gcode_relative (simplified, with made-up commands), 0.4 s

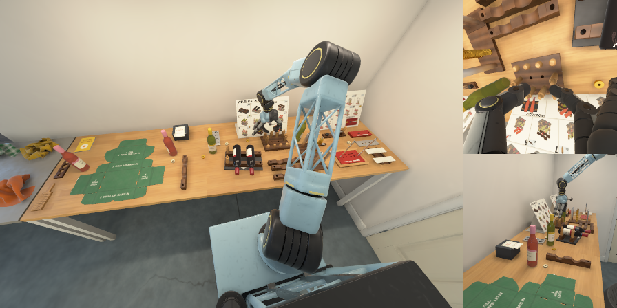R 742 -281 174, -9 -29 -95, 35 89 -31, 36, tips 0 -30 176, 30 125 157, 0 28 178, -30 125 157. Base. Camera 14 185 923, 61 -14 -78, -23 -97 0

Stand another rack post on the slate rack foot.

G91 G1 X3.2 Y-50.9 Z3.8 A9.1 B1.4 C18.1 S36.0
